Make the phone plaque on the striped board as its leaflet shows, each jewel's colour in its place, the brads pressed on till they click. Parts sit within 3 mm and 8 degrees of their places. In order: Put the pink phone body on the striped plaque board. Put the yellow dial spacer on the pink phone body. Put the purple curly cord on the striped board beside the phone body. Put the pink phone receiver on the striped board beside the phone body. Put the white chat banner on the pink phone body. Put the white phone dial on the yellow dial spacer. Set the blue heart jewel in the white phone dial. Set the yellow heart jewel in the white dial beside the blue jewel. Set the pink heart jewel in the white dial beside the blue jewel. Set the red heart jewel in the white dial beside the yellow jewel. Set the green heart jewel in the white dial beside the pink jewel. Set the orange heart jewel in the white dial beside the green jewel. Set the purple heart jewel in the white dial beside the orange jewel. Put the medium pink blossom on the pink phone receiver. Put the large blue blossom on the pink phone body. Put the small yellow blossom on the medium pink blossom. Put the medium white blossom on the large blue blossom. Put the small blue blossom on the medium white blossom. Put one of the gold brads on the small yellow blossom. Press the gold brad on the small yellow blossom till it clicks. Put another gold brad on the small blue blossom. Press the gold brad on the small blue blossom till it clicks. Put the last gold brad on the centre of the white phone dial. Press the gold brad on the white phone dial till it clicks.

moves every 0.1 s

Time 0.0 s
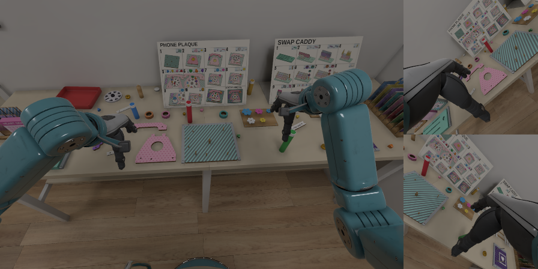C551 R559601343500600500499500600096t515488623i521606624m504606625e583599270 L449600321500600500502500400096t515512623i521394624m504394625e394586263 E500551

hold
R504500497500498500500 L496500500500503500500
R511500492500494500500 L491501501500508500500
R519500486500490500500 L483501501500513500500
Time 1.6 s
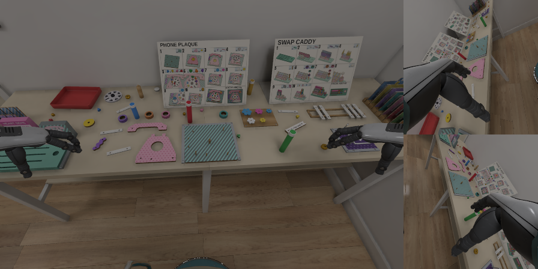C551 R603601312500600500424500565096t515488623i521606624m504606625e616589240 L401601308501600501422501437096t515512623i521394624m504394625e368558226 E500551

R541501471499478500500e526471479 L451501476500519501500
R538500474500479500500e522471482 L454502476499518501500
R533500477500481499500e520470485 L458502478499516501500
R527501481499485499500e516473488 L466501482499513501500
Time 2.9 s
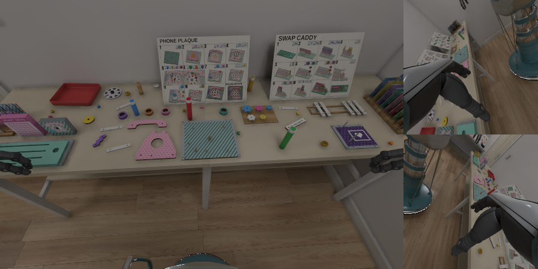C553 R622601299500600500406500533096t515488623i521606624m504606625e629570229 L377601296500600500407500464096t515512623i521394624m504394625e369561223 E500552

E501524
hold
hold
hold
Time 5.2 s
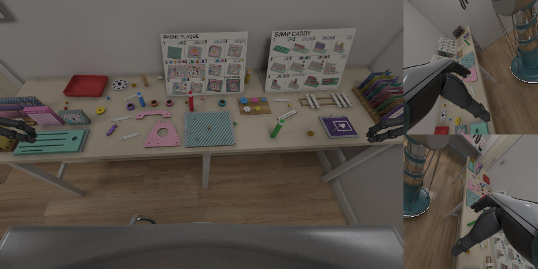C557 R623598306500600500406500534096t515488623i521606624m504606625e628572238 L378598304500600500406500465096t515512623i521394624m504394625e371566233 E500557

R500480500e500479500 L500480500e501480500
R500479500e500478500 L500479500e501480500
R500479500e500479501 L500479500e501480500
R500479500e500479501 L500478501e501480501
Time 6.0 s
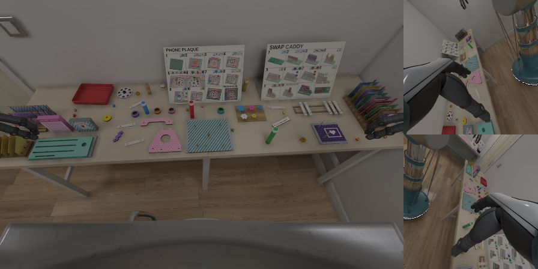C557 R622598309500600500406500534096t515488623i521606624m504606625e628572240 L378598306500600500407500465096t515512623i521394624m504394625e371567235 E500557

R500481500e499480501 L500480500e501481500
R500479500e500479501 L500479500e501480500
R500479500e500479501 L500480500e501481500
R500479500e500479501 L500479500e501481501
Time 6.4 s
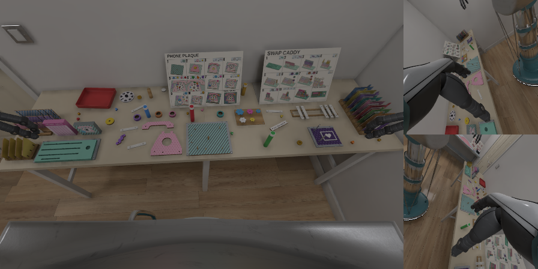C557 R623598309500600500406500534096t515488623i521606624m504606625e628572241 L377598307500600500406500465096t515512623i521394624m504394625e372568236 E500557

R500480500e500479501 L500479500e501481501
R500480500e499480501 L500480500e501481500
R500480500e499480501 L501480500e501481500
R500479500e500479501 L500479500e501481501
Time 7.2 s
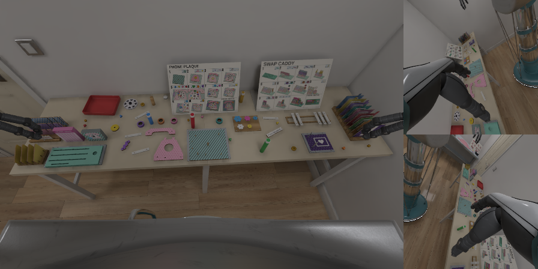C557 R623600310500600500406500534096t515488623i521606624m504606625e627573242 L378600307500600500407500465096t515512623i521394624m504394625e373570237 E500557

hold
hold
hold
R500501500 L500501500
R500506500e500508502 L500507500e501509501
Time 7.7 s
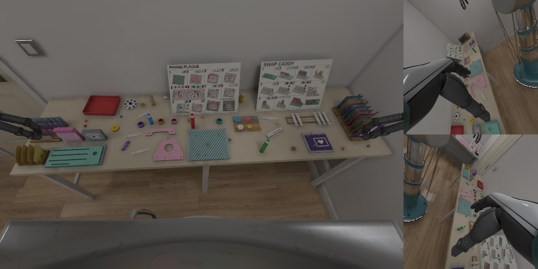C557 R623600310500600500406500534096t515488623i521606624m504606625e627572241 L378600307500600500406500465096t515512623i521394624m504394625e373570238 E500557

R500513500e500516502 L500514500e501518502
R500520500e500521502 L500520501e501524502
R500524500e499523501 L500524501e502525501
R500526500e498524501 L500526500e502525501
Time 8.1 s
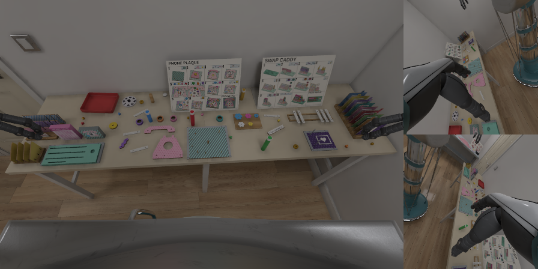C557 R623601310500600500406500534096t515488623i521606624m504606625e626573241 L378601307500600500407500465096t515512623i521394624m504394625e374571238 E500557

R500523500e499522501 L500523499e501523500
R500521500e500521501 L500521500e501522500
R500521500e500520501 L500521500e501522501
R500520500e500520501 L500519500e500521501
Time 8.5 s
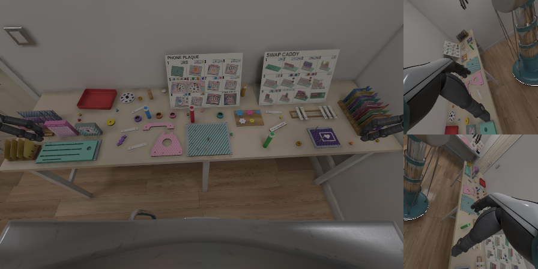C557 R623602309500600500406500534096t515488623i521606624m504606625e626574241 L378602307500600500407500465096t515512623i521394624m504394625e375573238 E500557

R500519500e500520501 L500519500e500521501
R500519500e500520501 L500520500e500521501
R500520500e500520501 L500520500e500521501
R500521500e500521501 L500520500e500521501
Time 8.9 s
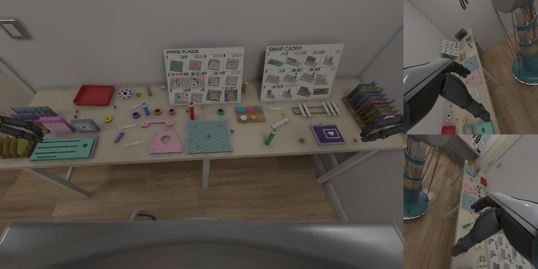C557 R623602309500600500406500534096t515488623i521606624m504606625e626574241 L378602306500600500406500465096t515512623i521394624m504394625e375573237 E500557

R500521500e500522501 L500521500e501522501
R500520500e500521501 L500520500e501522501
R500518500e500520501 L500519500e500521501
R500515500e501519502 L500515500e499520501
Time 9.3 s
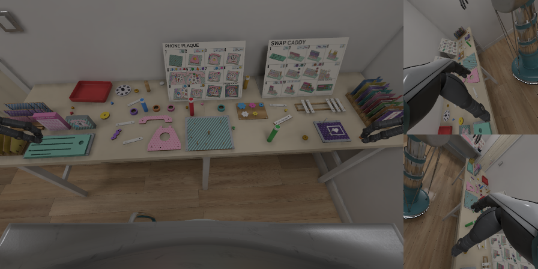C557 R623601308500600500406500534096t515488623i521606624m504606625e626574240 L378602305500600500407500465096t515512623i521394624m504394625e375573237 E500557

R500509500e501514502 L500509500e499515502
R500503500 L500503500
hold
hold
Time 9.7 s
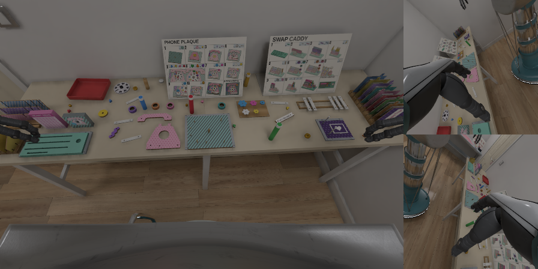C557 R623599307500600500406500534096t515488623i521606624m504606625e626574240 L378599305500600500406500465096t515512623i521394624m504394625e375573237 E500557

hold
hold
R500502500 L500501500
R500505500e500505501 L500505500e500506500
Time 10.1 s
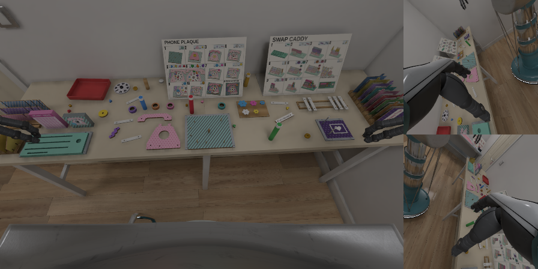C557 R623600307500600500406500534096t515488623i521606624m504606625e626574240 L378600305500600500406500465096t515512623i521394624m504394625e375573237 E500557

R500511500e500512501 L500512500e500513501
R500518500e500519501 L500518500e501520501
R500524500e499522501 L500523501e501523501
R500527500e499524501 L500527500e502524500
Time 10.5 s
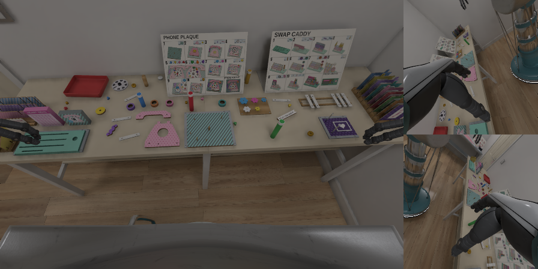C557 R623601306500600500406500534096t515488623i521606624m504606625e626573239 L378601304500600500406500465096t515512623i521394624m504394625e375573236 E500557

R500525500e499523501 L500526500e501523500
R500522500499499499500e500522501 L500523500e501522501
R500521500e500521502 L500521500e500522501
R500521500500500500500e500522501 L500520500e500522501
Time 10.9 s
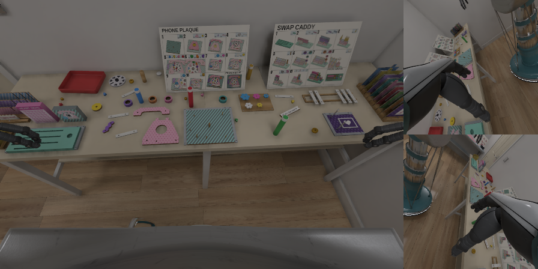C557 R623602305500600499406501533096t515488623i521606624m504606625e625574237 L378602302500600500407500465096t515512623i521394624m504394625e376574234 E500557

R500521500e500523500 L500520500e500522502
R500521500e500522501 L500521500e500522502
R500521500e499522501 L500522500e501522501
R500520500e499521501 L500520500e501521501
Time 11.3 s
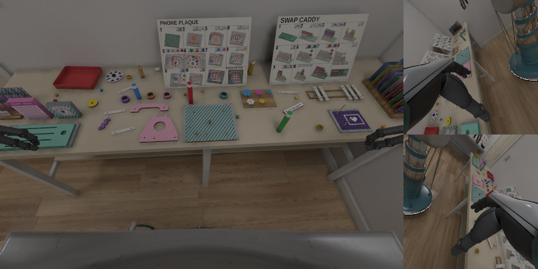C557 R623602302500600500406500533096t515488623i521606624m504606625e625575235 L378602300500600500406500465096t515512623i521394624m504394625e376574232 E500557

R500520500e500521501 L500519500e500521502
R500520500e500522501 L500520500e500522502
R500519500e500522501 L500519500e500522502
R500515500e500521502 L500515500e500521502
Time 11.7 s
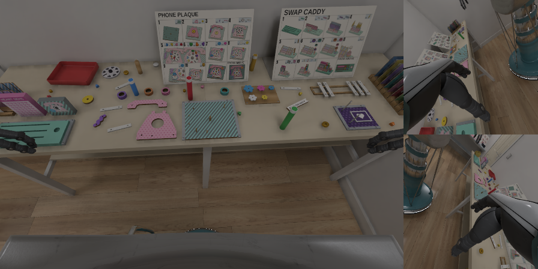C557 R623601300500600500406500533096t515488623i521606624m504606625e625575233 L378601297500600500406500465096t515512623i521394624m504394625e376575230 E500557

R500509500e501515502 L500509499e499515502
R500503500
hold
hold
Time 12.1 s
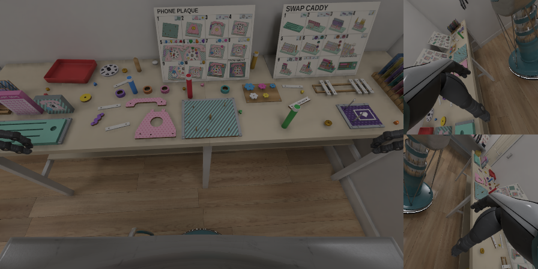C557 R623599299500600500406500533096t515488623i521606624m504606625e625575233 L378599296500600500407500465096t515512623i521394624m504394625e376575230 E500557

hold
hold
L507501505500497500500t500496501i500504501m500504500e499497497
L514502510500494500500t500490501i500510501m500510500e498495495
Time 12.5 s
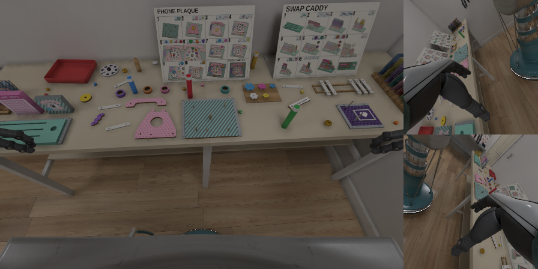C557 R623599299500600500406500533096t515488623i521606624m504606625e625576233 L380600298500600500408500462096t515510624i521397625m504396625e376575229 E500557

L522504514500490500500t500489501i500512501m500512500e501501497
L528508519500486500500t500487500i500512500m500512500
R500500500 L534510523500484500500t500488500i500511500m500512500
L538511526501482500500t500488500i500511500m500512500
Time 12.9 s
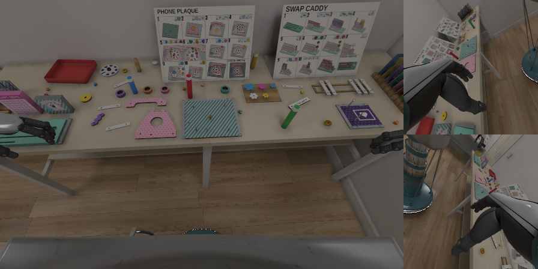C557 R623600299500600500406500533096t515488623i521606624m504606625e625575233 L392603306500600499417499444067t515494624i521413626m504412625e377577230 E500557

L541512527501480500500t500496500i500501500m500501500
L542513527501480500500t500487500i500507500m500503500
L542513528501481499500t500497500i500504500m500504500
L541513528501480499500t500493500i500505500m500504500
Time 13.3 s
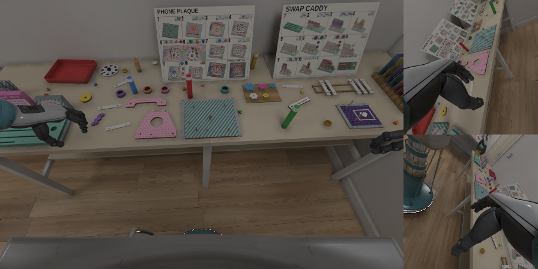C557 R623599299500600500406500533096t515488623i521606624m504606625e625575233 L407608317500600499434499425052t515485625i521419626m504416625e382583234 E500557

L541514528501480500500t501484498i500512499m500509499e522522521
L541515527501480500500t499500500i500501500m500501500e527524524
L541515528501481500500t500506500i500497500m500501500e531524526
L541516528501481500500i500494500e536523526
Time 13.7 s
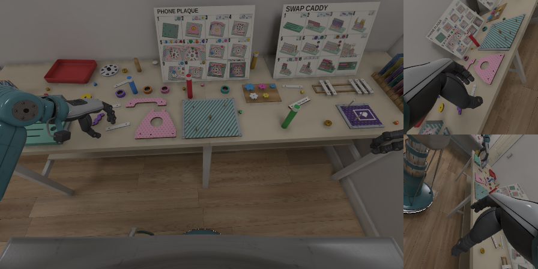C557 R623599299500600500406500533096t515488623i521606624m504606625e625575233 L427615330500600500461499408048t515484624i521421626m504420625e392592245 E500557

L541517527500480500500t500505500
L540518527500480500500
L540520527501481500500
L538523526501482501500
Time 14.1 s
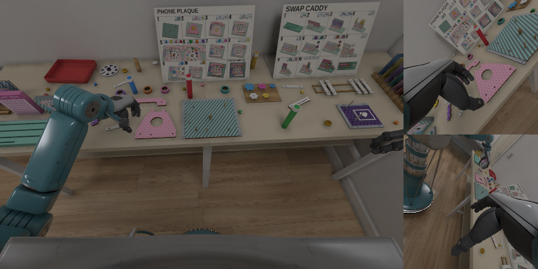C557 R623599299500600500406500533096t515488623i521606624m504606625e625575233 L444623341500600499489500401051t515486624i521420625m504420625e410600255 E500557

L533525522500484501500
L527526517500487501500
L517526511501492500500
L509523506501496500500
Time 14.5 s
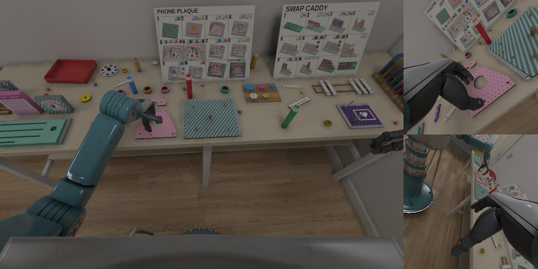C557 R623599299500600500406500533096t515488623i521606624m504606625e625575233 L453633348500600500505500400051t515486624i521420625m504420625e424603260 E500557

L504514502500498500500
L501505501
hold
hold
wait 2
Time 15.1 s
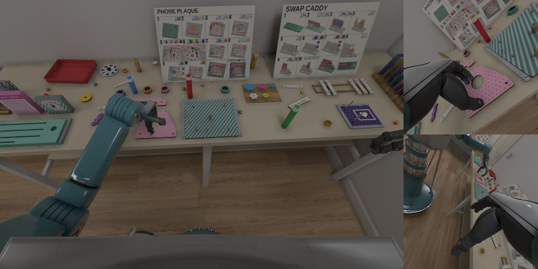C557 R623599299500600500406500533096t515488623i521606624m504606625e625575233 L454636348500600500506500400051t515486624i521420625m504420625e425604260 E500557

L500508499
L501515499
L501518500
L500517500
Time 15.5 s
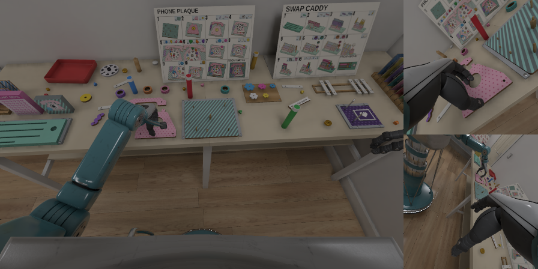C557 R623599299500600500406500533096t515488623i521606624m504606625e625575233 L454641348500600499506499400051t515486624i521420625m504420625e426605259 E500557

L500515500
L500513500
L501509500
L501506499
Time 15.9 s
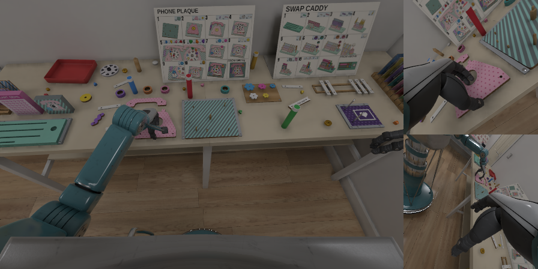C557 R623599299500600500406500533096t515488623i521606624m504606625e625575233 L454646348500600499506499400051t515486624i521420625m504420625e426605258 E500557

L500503500
hold
hold
L500500500t500496500i500503500m500503500
Lt500491500i500508500m500508500
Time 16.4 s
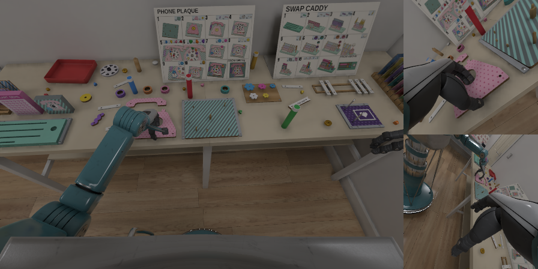C557 R623599299500600500406500533096t515488623i521606624m504606625e625575233 L454647348500600500506500400050t515486624i521421625m504421625e426605257 E500557

Lt500487500i500512500m500512500
Lt500499500i500502500m500502500
Lt500495499i500502499m500501499
Lt500494498i500501499m500501498
Lt501491498i500506499m500505499
